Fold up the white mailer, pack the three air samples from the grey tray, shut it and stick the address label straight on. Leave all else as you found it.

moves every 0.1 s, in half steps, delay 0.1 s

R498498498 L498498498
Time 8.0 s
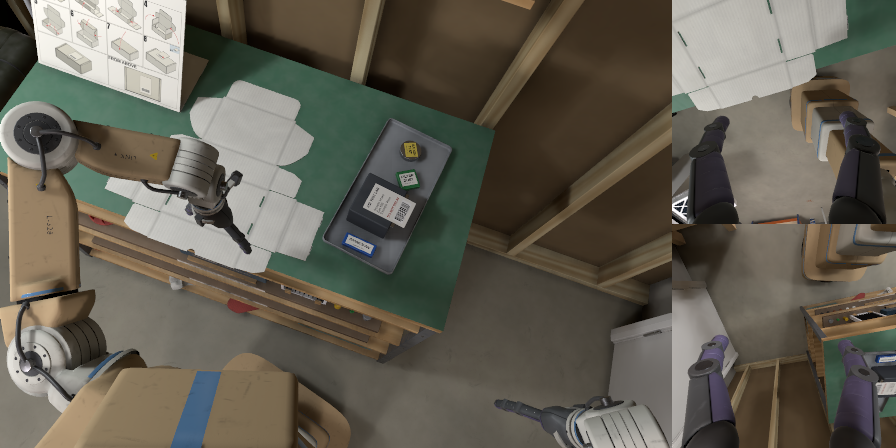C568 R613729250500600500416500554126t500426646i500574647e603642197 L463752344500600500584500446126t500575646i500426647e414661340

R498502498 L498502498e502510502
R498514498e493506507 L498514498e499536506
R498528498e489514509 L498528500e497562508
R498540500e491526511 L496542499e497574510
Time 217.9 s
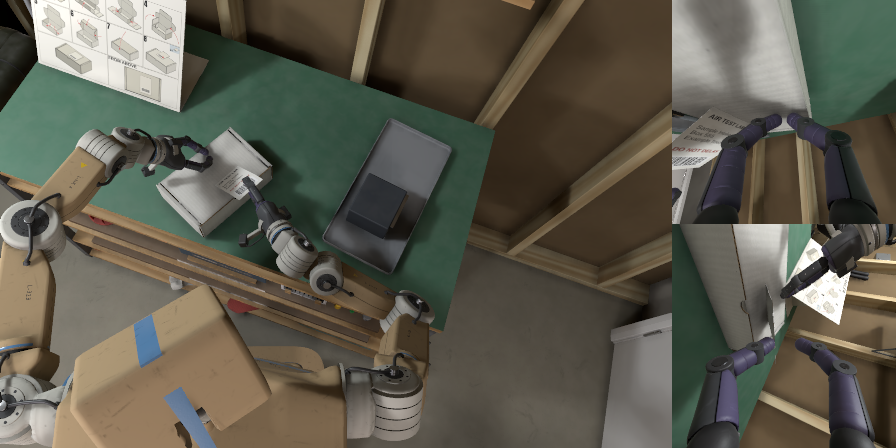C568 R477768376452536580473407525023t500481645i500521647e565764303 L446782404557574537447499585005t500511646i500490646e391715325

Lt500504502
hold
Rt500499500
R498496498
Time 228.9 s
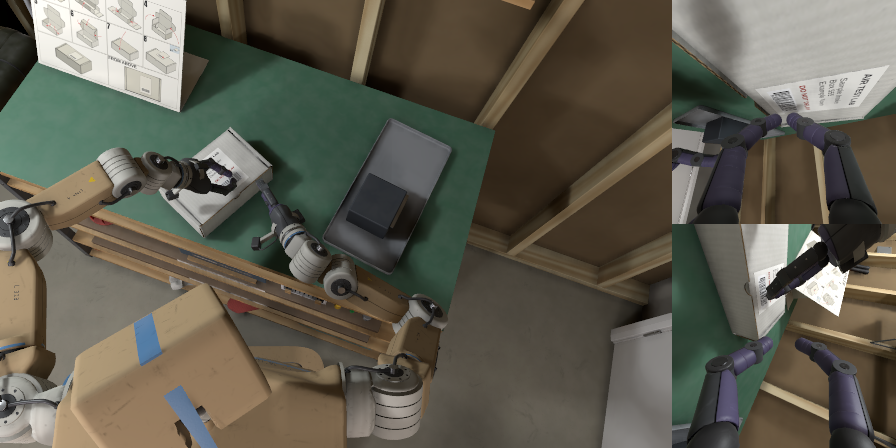C568 R485765374454536581473407526025t500479646i500521647e571763300 L462780388557574536447500585005t500511646i500490647e385714324

L500514498
L500508498
hold
hold
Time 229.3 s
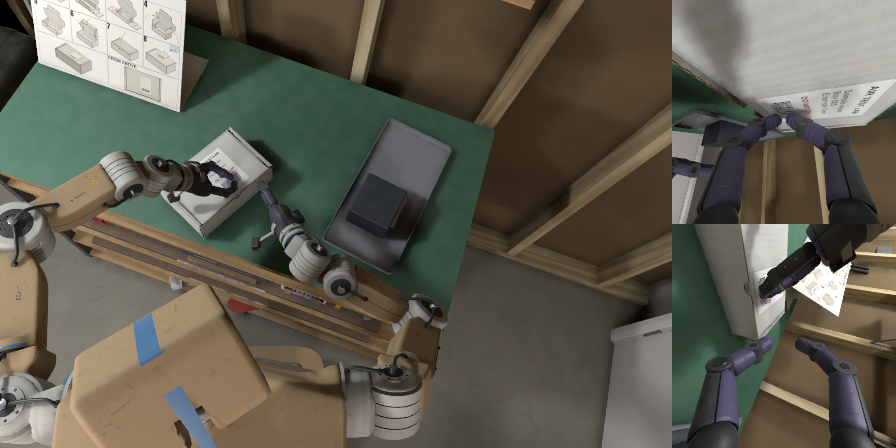C568 R484765374454536581473407526025t500479646i500521647e571762300 L462783388557574536447500585004t500511646i500490647e386716324

hold
hold
R506490497t500488500i500511500 L499494494t500514500i500488500
R514484498t500483500i500517500 L499482494t500527499i500476500
R516480498 L496458498t500533498i500474500
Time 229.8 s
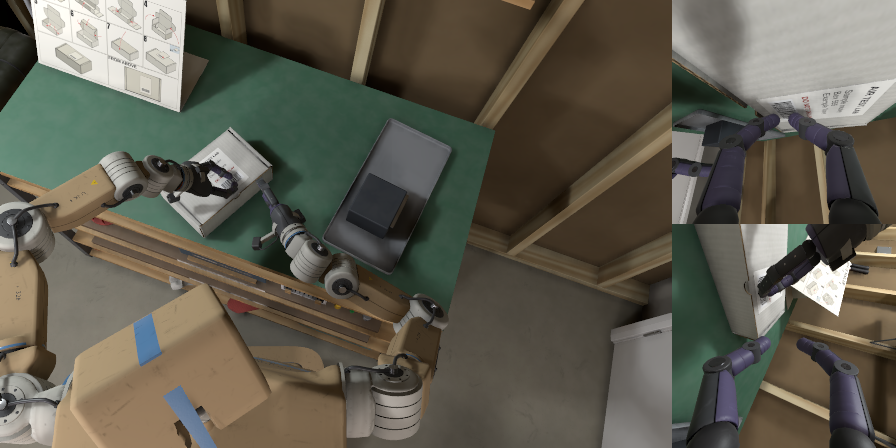C568 R485764374454536581473407526037t500472646i500526647e572762300 L462782388557574536447500585017t500518646i500484647e385716324

R514482498t500493500 L490438497t500517500i500482500
R514482498 L471430494t500504500
R514480498 L450424496t500497501
R514482498 L440424494
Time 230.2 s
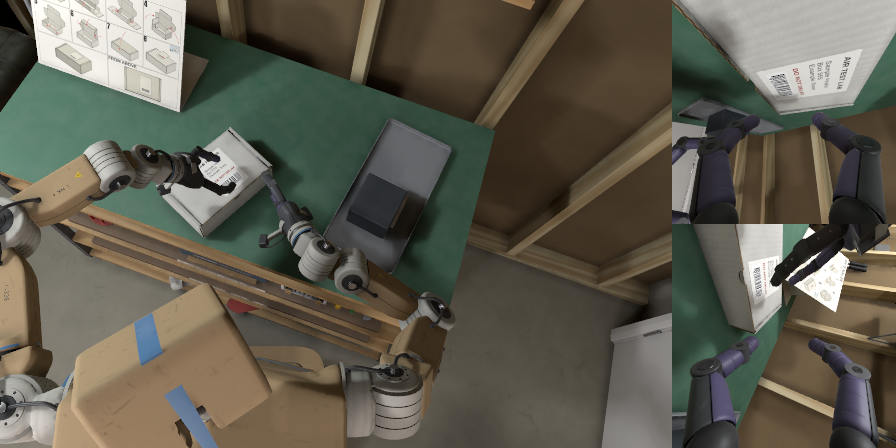C568 R489760374454536581473407526059t500462646i500537647e575760301 L458770388557574536446500584061t500540646i500463647e382709323

R514482498 L442422495
R516482498 L446428495
R516484500 L454438494
R510488499 L472462494
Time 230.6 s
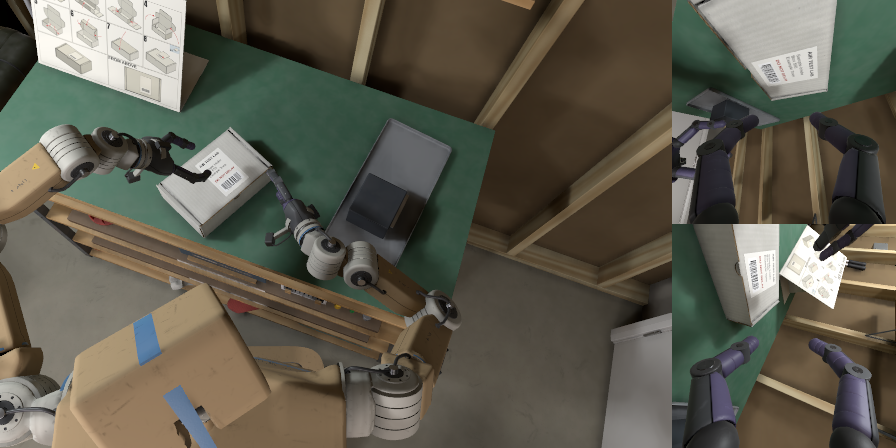C568 R492757374454536581473407525059t500462646i500537647e577758302 L446754387557574536446500584060t500539646i500462647e372701318

L490486497
hold
hold
hold
